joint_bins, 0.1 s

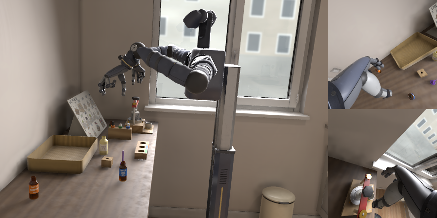R joints 110 68 -113 106 76 -115 145, 439 -460 346, 0 0 -100, -38 -93 0, 84, tips 15 -3 125, 24 96 126, 6 96 126, -10 40 66, -22 39 60. L joints 59 80 -41 118 72 -79 36, 490 371 413, 0 0 -100, -100 0 0, 73, tips 15 -3 125, 24 -91 126, 7 -91 125, -10 -40 66, -22 -39 59. Torso joints 890. Base. Camera 298 1838 682, -3 -98 -22, -100 1 6

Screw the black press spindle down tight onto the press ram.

done
